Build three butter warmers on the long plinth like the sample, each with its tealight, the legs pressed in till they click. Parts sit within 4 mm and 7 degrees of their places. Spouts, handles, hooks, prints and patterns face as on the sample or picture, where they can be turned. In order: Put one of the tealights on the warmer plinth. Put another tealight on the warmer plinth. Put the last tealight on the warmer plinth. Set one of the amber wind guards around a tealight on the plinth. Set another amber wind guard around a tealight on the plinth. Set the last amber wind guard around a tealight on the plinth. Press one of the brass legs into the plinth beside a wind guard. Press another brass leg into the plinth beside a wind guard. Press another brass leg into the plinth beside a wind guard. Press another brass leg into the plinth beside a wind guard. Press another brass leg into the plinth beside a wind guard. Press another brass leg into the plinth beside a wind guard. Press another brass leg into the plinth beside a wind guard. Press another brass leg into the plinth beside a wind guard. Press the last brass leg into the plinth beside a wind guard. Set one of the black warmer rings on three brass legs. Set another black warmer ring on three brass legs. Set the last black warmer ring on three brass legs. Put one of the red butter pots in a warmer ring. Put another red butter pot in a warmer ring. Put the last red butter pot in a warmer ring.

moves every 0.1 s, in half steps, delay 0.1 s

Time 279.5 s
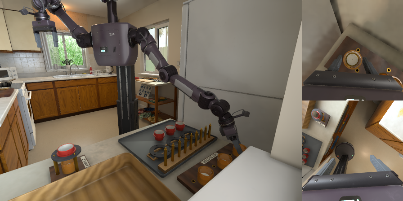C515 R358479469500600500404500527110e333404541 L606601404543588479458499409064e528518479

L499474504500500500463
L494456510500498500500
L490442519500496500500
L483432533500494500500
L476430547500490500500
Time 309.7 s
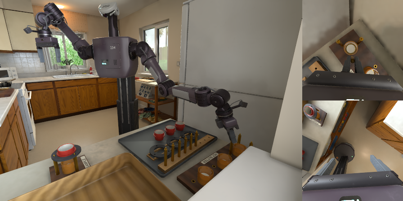C515 R358500469500600500404500527110e333425541 L596591403537593496490500400012e527540481

hold
hold
hold
L498508502
L498516502
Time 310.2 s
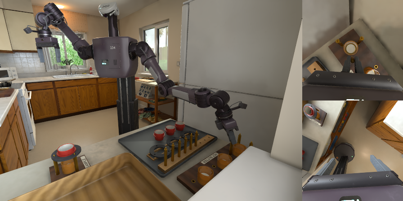C515 R358500469500600500404500527110e333425541 L596591403537593496490500400012e527540481

L498522502
L500528502
hold
hold
hold
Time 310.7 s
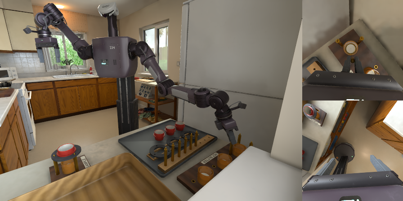C515 R357500469500600500404500527110e333425541 L596591403538592496490499400012e527540480

L501520504
L499510504
L499502504
L498494502
hold
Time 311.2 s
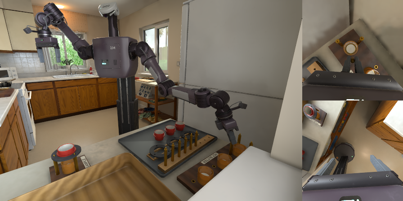C515 R358500468500600500404500527110e333425541 L597591403537593496490500400012e527540481

hold
hold
L497494503
hold
hold
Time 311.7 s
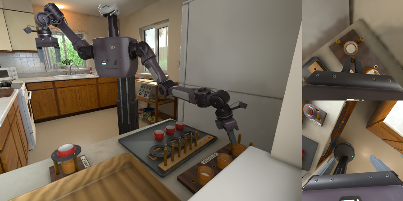C515 R358499469500600500404500527110e333425541 L596591403537593496490500400012e527540481

L498500502
L498502502498500500515
hold
hold
hold
hold
